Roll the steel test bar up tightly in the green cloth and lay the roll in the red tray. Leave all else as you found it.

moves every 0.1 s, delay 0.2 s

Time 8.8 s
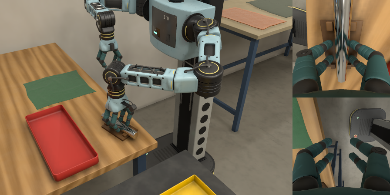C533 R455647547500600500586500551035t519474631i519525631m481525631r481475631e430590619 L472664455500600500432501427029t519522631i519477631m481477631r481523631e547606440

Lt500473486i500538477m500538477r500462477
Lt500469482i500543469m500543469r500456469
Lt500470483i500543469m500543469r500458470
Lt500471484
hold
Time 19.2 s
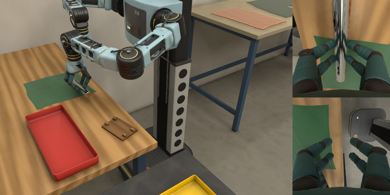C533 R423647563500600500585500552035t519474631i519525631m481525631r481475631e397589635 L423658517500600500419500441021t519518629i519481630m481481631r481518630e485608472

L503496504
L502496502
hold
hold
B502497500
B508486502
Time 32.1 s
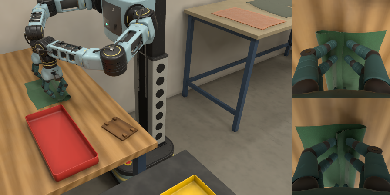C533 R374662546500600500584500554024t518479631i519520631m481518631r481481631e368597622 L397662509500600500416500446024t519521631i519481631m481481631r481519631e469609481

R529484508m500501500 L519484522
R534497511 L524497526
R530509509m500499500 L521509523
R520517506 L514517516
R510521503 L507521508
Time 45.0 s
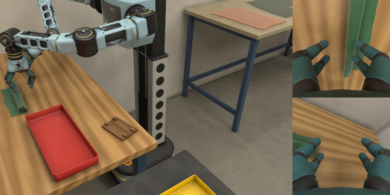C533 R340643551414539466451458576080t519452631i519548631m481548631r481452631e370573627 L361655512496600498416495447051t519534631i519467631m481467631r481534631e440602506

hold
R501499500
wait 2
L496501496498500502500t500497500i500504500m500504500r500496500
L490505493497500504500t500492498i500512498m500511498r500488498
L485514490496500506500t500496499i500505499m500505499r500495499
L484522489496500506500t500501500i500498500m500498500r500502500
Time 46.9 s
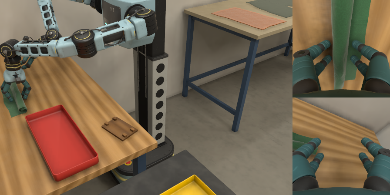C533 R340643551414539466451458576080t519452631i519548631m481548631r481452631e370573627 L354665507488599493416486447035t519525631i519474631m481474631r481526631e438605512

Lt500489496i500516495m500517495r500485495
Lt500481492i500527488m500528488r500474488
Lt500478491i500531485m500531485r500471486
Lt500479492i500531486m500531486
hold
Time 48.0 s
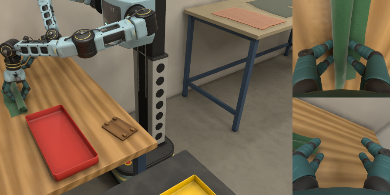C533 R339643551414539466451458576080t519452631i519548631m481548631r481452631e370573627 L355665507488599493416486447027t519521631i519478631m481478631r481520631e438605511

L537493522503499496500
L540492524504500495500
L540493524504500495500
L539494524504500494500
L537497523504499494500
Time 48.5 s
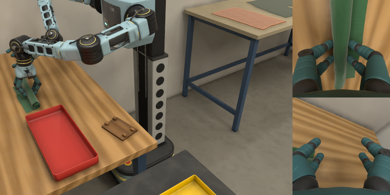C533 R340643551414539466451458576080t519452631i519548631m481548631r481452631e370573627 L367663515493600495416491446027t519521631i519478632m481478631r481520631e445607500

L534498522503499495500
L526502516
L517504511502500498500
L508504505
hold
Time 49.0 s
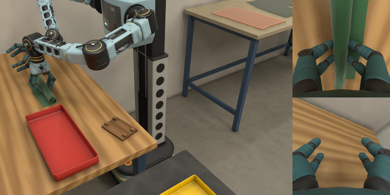C533 R340643551414539466451458576080t519452631i519548631m481548631r481452631e370573627 L380664524499600499417499445027t519521631i519478632m481478631r481520631e451610494

hold
hold
hold
hold
hold
hold
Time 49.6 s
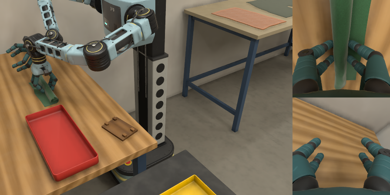C533 R340643551414539466451458576080t519452631i519548631m481548631r481452631e370573627 L381665524500600500416500445027t519521631i519478632m481478631r481520631e452611494

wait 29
L502499501500500500500
hold
hold
hold
hold
hold
hold
hold
hold
hold
hold
hold
hold
hold
hold
hold
hold
hold
hold
hold
hold
hold
hold
hold
hold
hold
hold
L501502500
Lt500484494i500526489m500525489r500477490
Lt500497498i500509496m500509496r500493497
Lt500510500i500492499m500492499r500510500
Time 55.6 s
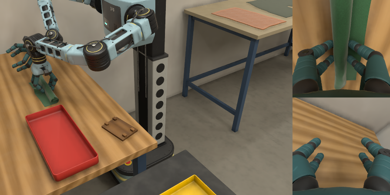C533 R340643551414539466451458576080t519452631i519548631m481548631r481452631e370573627 L381665524500600500416500445027t519521631i519478632m481478631r481520631e452611494

Lt500513501i500488500m500488500r500514501
Lt500513501i500485501m500486501r500515501
Lt500506500i500492500m500492500r500508500
Li500497500m500497500
hold
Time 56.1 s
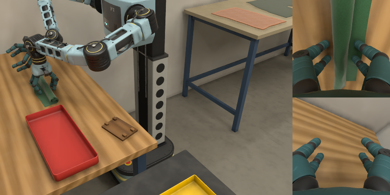C533 R340643551414539466451458576080t519452631i519548631m481548631r481452631e370573627 L381665524500600500416500445051t519534631i519467631m481467631r481533631e452611494

hold
L501499501
R505500497498500500500 L501495501e498494500
R512500493496499500500 L501488501
R524500484492499500500 L503477495
R536501474487499499500 L507467488
R548502465483498499500 L513463474500501500500
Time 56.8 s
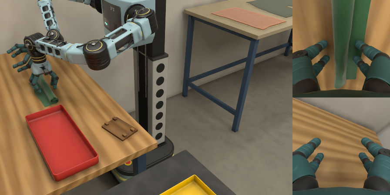C533 R341643550414538465451460577080t519452631i519548631m481548631r481452631e370573626 L381663524500600500416500445053t519535631i519466631m481466631r481535631e452610493

R555503460480498499500 L519465460
R558503458479498499500 L522471448
R559504458479498498500 L522476442
R556508460480497498500 L520482442
R551515465482497499500 L517487444
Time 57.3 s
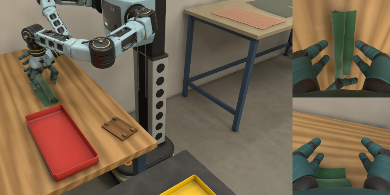C533 R361644535416529455449481584080t519452631i519548631m481548631r481452631e373581612 L387650511500600500416500446053t519535631i519466631m481466631r481535631e458604486

R538520474487498499500 L513491454
R523523485492499500500 L509494466
R510518495496499500500 L506496481
hold
L501498499
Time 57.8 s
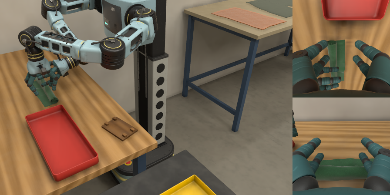C533 R378650522417521448447499585080t519452631i519548631m481548631r481452631e381593597 L393645490500600501416500446053t519535631i519466631m481466631r481535631e468602480

hold
hold
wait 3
R499499502 L499499503
hold
hold
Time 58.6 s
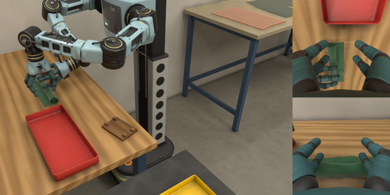C533 R379652522417521447446500584080t519452631i519548631m481548631r481452631e382595596 L394645489500600500416500446053t519535631i519466631m481466631r481535631e469601479

hold
hold
R502505502
R503511503
R504515504
R503515503
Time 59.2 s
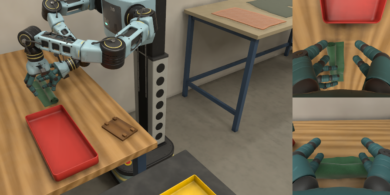C533 R378652522417521447446500584080t519452631i519548631m481548631r481452631e382595596 L393645489500600500416500446053t519535631i519466631m481466631r481535631e469601480

R497511499
R490507495
R478507488
R469508482
R461509478m500499499
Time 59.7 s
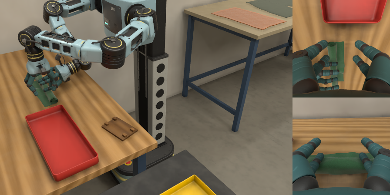C533 R378657522417520447446501584080t519452631i519548631m481548631r481452631e383599595 L394645489500600500416500446053t519535631i519466631m481466631r481535631e469601480

R459509476
R459508476
R460507477r500501500
R464507480
R469507483m500500501
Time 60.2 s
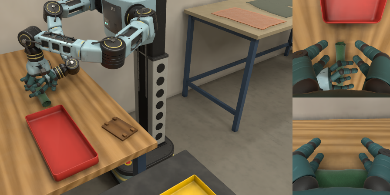C533 R362659512417521448447500585080t519452631i519548631m481548630r481451631e383600595 L393645489500600500416500446053t519535631i519466631m481466631r481535631e469601480

R477506487
R484505491 L500500501500501500500
hold
R496502499
hold
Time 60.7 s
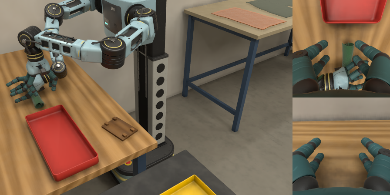C533 R352660505418523448446500584080t519452631i519548631m481548631r481452631e384602594 L393645489500600500416500446053t519535631i519466631m481466631r481535631e469601480

hold
R501502502
R501502502
hold
R501501502
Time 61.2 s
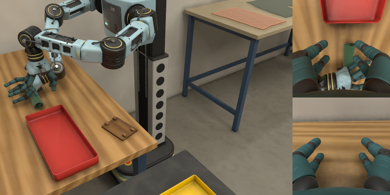C533 R351660505418522448446500584080t519452631i519548631m481548631r481452631e384602594 L393645489500600500416500447053t519535631i519466631m481466631r481535631e469601480

R501498502
R501494502
R501490501
R499483505500500501500
R498475511502500501500
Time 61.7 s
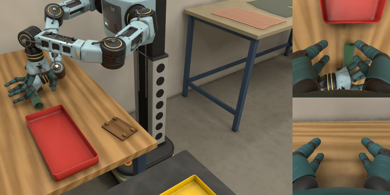C533 R351659505418522447446500584080t519452631i519548631m481548631r481452631e384601594 L393645489500600500416500446053t519535631i519466631m481466631r481535631e469601480

R495472524506501501500 L498499504
R491475540511501501500 L493501509
R488481553516502501500 L484503518
R486484561518502502500 L474505530e471500517
R485486564519503502500 L465508540e463498524
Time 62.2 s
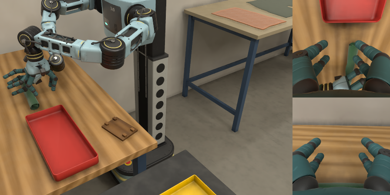C533 R349651511417523449447495584080t519452631i519548631m481548631r481452631e379593599 L393645490500600500416500446053t519535631i519466631m481466631r481535631e468601480

R485486565519503502500 L459510546
R485487563519503501500 L457514547
R487488559518503501500e495469536 L459518546
R489490549516502501500 L466519539
R493492537512502501500 L475516529
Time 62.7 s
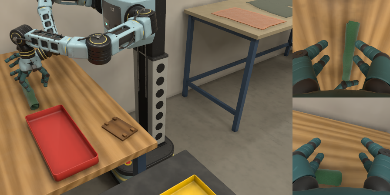C533 R343645536415533458449472581080t519452631i519548631m481548631r481452631e372579616 L379649504501600500416501447053t519535631i519466631m481466631r481535631e453601490

R496494523 L485510518
R498497512504501500500 L493505509
hold
hold
L501500500
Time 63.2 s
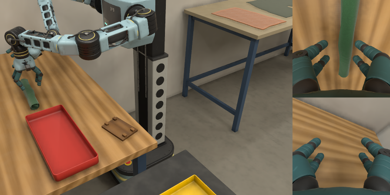C533 R340643551414538465451459577080t519452631i519548631m481548631r481452631e371571626 L368655516500600500415500447053t519535631i519466631m481466631r481535631e443603501

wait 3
R502499500 L502500499
hold
R502499499
L502499500
hold
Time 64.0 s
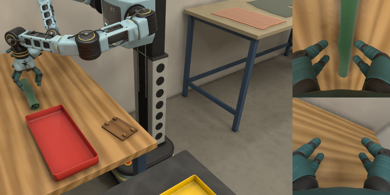C533 R339643551414539466451458576080t519452631i519548631m481548631r481452631e371571626 L368655516500600500416500447053t519535631i519466631m481466631r481535631e443603501

hold
L500505499t500499500i500501500m500501500r500499500
L499511499t500494499i500509499m500509499r500491499
L500516499t500499500i500501500m500501500r500499500
L502516501t500492499i500512498m500512498r500488498
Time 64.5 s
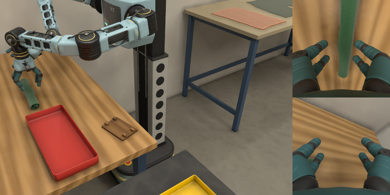C533 R340643551414539466451458576080t519452631i519548631m481548631r481452631e371571625 L368656516500600500416500447052t519534631i519466631m481466631r481534631e443603501

L506511503t500501501i500498501m500498501r500502501
L509504505
L511498506i500495501r500505501
L512496507r500503500
L512496507m500499500
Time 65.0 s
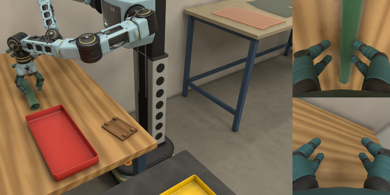C533 R340643551414539466451458576080t519452631i519548631m481548631r481452631e371571625 L369661516500600500416500446046t519532631i519470631m481470631r481531631e444606501

L511497506
L508497504
L504498502
L499496499r500499500
L493496496
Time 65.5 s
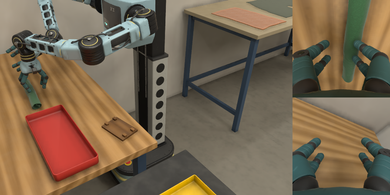C533 R340643551414539466451458576080t519452631i519548631m481548631r481452631e371571625 L373659519500600500415500447048t519532631i519468631m481468631r481533631e447606498

L488502492
L485512490
L488519492
L494520496
L499514499
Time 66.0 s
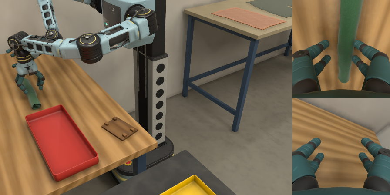C533 R340643551414539466451458576080t519452631i519548631m481548631r481452631e371571625 L368661516500600500416501446048t519532631i519468631m481468631r481532631e444606501

hold
hold
hold
hold
L501499500t500488500i500512500m500512500r500488500
L500499500
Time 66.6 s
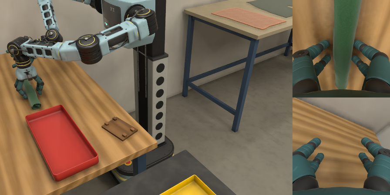C533 R340643551414539466451458576080t519452631i519548631m481548631r481452631e371571625 L367666515500600500416500446048t519532631i519468631m481468631r481532631e443608503

Lt500488500i500512500m500513500r500488500
L500499500t500494498i500508498m500508498r500493498
Lt500486495i500520493m500520493r500481494
Lt500479491i500531486m500530486r500470487
Lt500478491i500532485m500531485r500469486
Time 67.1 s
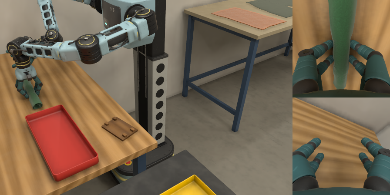C533 R339643551414539466451458576080t519452631i519548631m481548631r481452631e371571625 L367665515500600500415500447029t519523632i519478632m481478632r481523631e443608503

hold
hold
hold
hold
L502497500
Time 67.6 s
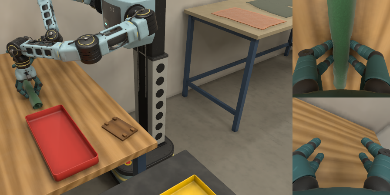C533 R339643551414539466451458576080t519452631i519548631m481548631r481452631e371571625 L367666515500600500415500447027t519521631i519478632m481479632r481521631e443608503

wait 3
L502497501
L502493501
L503486501
L503474501
R502499501 L504461502e499481496
L509454495
